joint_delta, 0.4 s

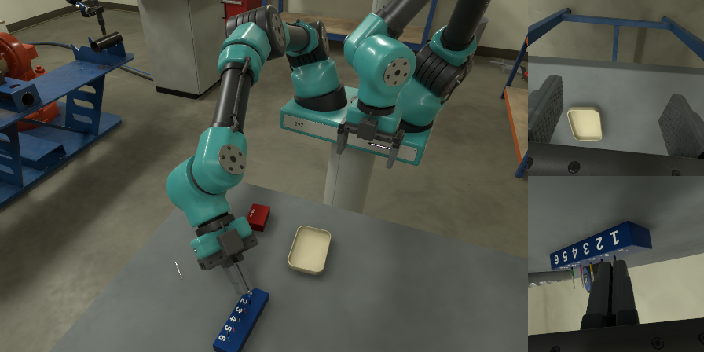R joints -14 69 47 28 41 -70, 861 51 50, 33 67 -67, -89 45 1, 1. L joints -21 25 122 -28 44 43, 511 142 138, 0 0 -100, 0 100 0, 94. Camera 1166 261 574, -69 -38 -62, -48 88 0

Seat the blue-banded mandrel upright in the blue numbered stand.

R501504500502498496499
